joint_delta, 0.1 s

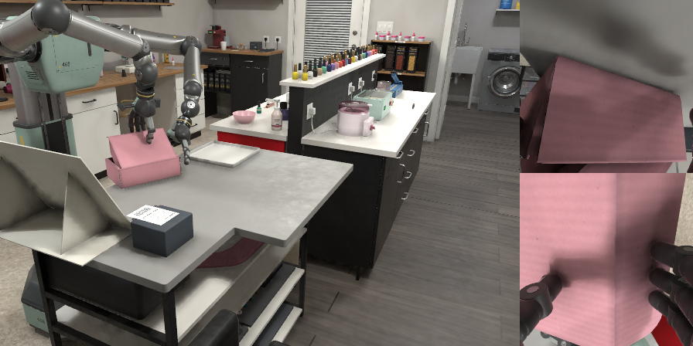R joints 109 16 -117 100 -61 30 18, 454 -27 152, -25 11 -96, -88 39 28, 71, tips 0 -46 145, 23 43 147, 0 43 147, -23 43 147. L joints 84 44 -120 101 -19 13 -31, 504 50 38, 4 -71 -70, 100 4 1, 126, tips 0 79 143, 23 -78 145, 0 -78 144, -23 -78 145. Torso joints 745. Base. Camera 1508 -1204 588, -41 84 -36, 90 44 1

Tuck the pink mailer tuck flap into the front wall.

R505497502526500459523472t500519497i500489499m500489499r500489499 L500500500501500498501500t500499500i500500500m500501500r500502501 B500500500
